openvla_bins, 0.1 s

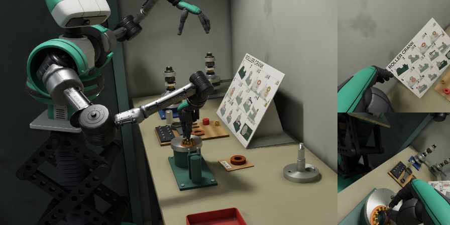R 61 68 1457, 7 94 35, -35 -30 89, 0, tips 15 37 124, 16 54 126, 6 45 63, -10 43 56, -22 42 51. L 105 -344 1847, 9 95 31, -99 5 13, 96, tips 15 12 123, 21 -106 124, 4 -106 125, -13 -107 122, -28 -104 102. Base. Camera 660, -8 -94 -32

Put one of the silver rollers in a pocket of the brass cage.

127 130 128 128 128 128 0 128 128 128 128 128 128 128 128 128 128 128 128 128 128 128 128 128 128 128 128 128 255 128 128 128 128 128 128 128 128 128 128 128 128 128 128 128 128 128 128
